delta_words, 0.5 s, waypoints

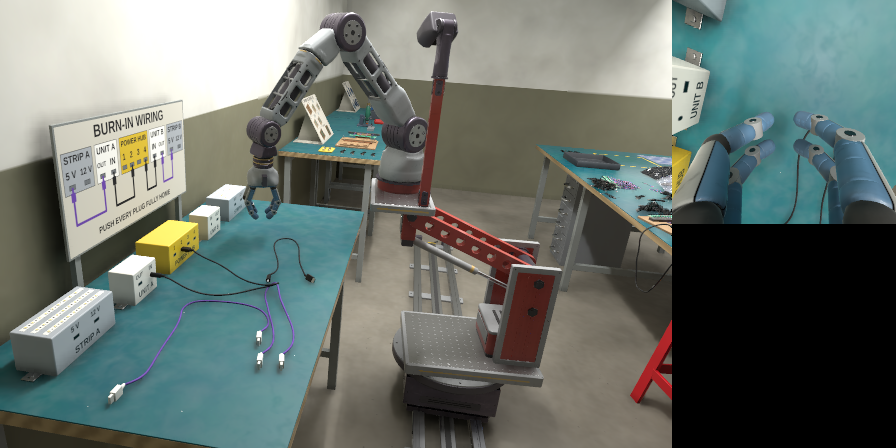R -197 486 1420, -2 100 9, 97 0 26, 21, tips 18 -18 147, 18 19 147, -18 19 147, -18 -19 147. Base. Camera 570, 2 34 94, 100 -6 0

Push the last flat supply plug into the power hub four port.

R right 37 up 1 near 73 ccw 9 close 5t500503500i500496500m500496499r500505499 B500500500
